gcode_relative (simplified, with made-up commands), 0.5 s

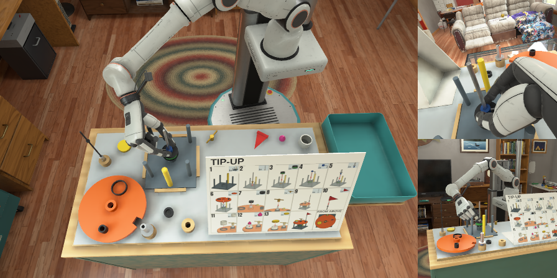R 486 -548 99, 33 62 -71, 88 -48 -1, 6, tips 22 48 176, 22 85 179, 10 64 89, -14 61 79, -31 60 72. Camera 920 -484 892, -48 9 -87, 20 98 -1

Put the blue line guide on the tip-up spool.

G91 G1 X0.0 Y0.0 Z0.0 A0.0 B0.0 C0.0 S13.8
M100 (thumb) -0.8 -9.5 0.8
M100 (index) -1.3 11.2 0.3
M100 (middle) 0.0 -1.0 3.1
M100 (ring) 0.1 -1.7 2.2
M100 (little) 0.0 -1.0 1.0
